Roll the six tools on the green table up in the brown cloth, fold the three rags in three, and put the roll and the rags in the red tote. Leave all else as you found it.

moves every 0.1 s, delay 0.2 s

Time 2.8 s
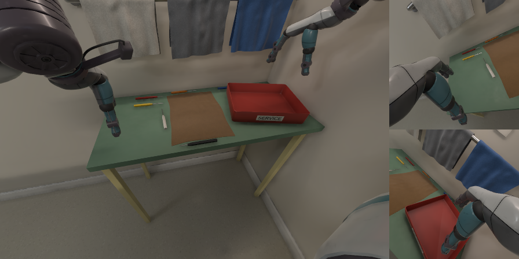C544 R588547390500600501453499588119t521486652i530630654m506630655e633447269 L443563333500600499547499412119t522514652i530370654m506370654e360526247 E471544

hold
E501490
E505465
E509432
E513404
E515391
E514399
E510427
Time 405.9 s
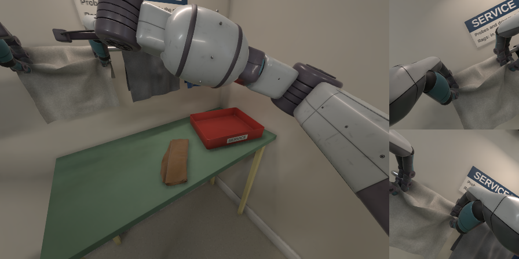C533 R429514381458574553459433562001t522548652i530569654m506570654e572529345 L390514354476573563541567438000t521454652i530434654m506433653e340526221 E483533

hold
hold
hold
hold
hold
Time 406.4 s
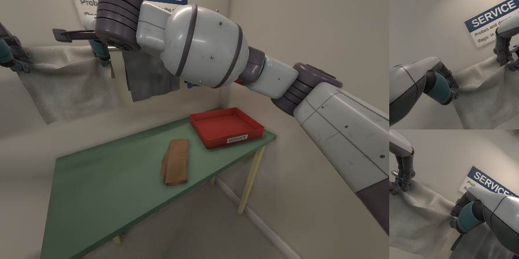C533 R429514381458574553459433562001t522548652i530569654m506570654e572529345 L390514354476573563541567438000t521454652i530434654m506433653e340526221 E483533

hold
L499501501500500500500t500499500i500501500m500497501
Lt500503501i500495500m500494501
Lt500507501i500490500m500490501
L499500502t500508501i500489501m500489502
Lm500488503
Lm499487504
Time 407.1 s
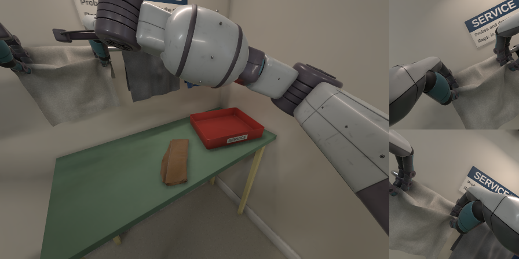C533 R429514381458574553459433562001t522548652i530569654m506570654e572529345 L390515354476573564541567438009t521458653i530427654m506431652e340526221 E483533

Lm499486504
Lm499486504
R499501501 Lm499485504
Re502497500 Lm499485504
Rt500501500i499499499m500501500 Lm499484504e500499500
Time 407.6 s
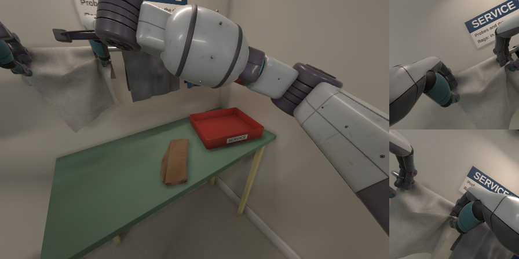C533 R429514381458574553459433562001t522548652i530569654m506570654e572529345 L391514354476573564541567439017t521462653i530422655m506427652e339526221 E483533

Rt500496501i500503500m500504500 Lm499484505
Rt500491502i500508501m500507501 Lm499484505
Rt500491501i500508501 Lm500484505
Rm500506501 Lm500484504
Rt500497500
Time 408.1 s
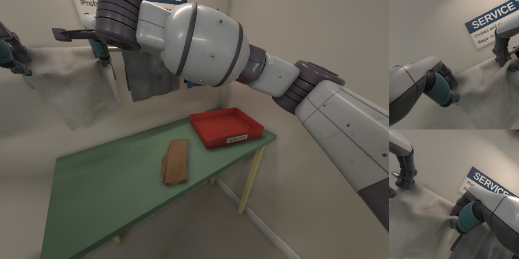C533 R429514381458574553459433562012t521542653i530575654m506574654e572528345 L391514354475573564541568439019t521462653i530422655m506423654e339526221 E483533

Rm499506501
Rm499506502
Lm499485504
hold
Rm500505502 Lt500504500i500496500m499482503
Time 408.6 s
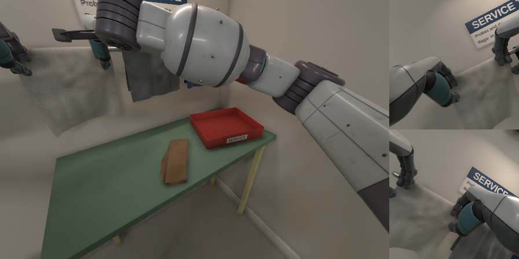C533 R429514381458574553459433562019t521538653i530578655m506577654e572528345 L391514353475573564541568439020t521462653i530422655m506422654e339526221 E483533

Rm500505502 Lt500507500i500493500m499477502
Lt500510500i500490500m499473501
Rm500505501 L495505506t500509500i500491500m499473501
Lt500506500m499473502
Lm499474503
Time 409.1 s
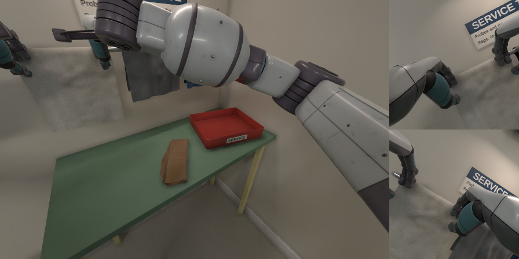C533 R429514381458574553459433562020t521538653i530578655m506578655e572528345 L391514353475572564541568439037t521471653i530413655m506414653e339526221 E483533

L494503507m499474503
hold
L494502507m499474504
Rt500499500i500501500 L495502506
Rt500496500i500504500m500508501 L496501504m500474504
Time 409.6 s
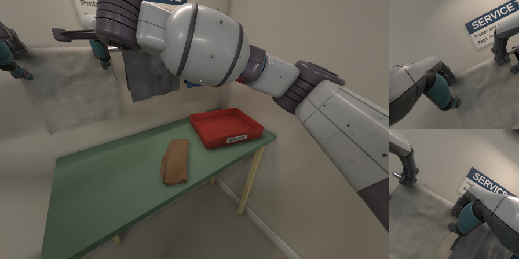C533 R429513381458574553459432561020t521538653i530578655m506579654e572528345 L391514353475572564541568439044t521475653i530409655m506411652e339526221 E483533

Rt500492500i500508500m500513501 L497500502m500474504
R498502503t500490500i500510500m500518501 L498499501m500476504
R499502502t500491500i500509500m500521501 L499499500m499478504
R499502501m500518501 L499499501m499483503
R500501501499499499500m500515501 L500499501m499489502
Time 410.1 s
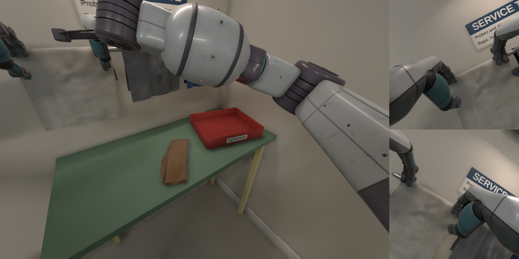C533 R430513380458573553459432561038t521529653i530587655m506587654e573528345 L392512351475572564541568439050t521475653i530409655m506400655e339525221 E483533

R501499500m500512502 L500497501498500498500m499493502
R502499498 L500495500497500498500m500499501
R502498497m499507502 L500490500496501498500m500510499e502489501
R503496496m499504502 L500486500496501497500m501516497
R503493496499500499500m499500501 L499483501496500497500m501515497
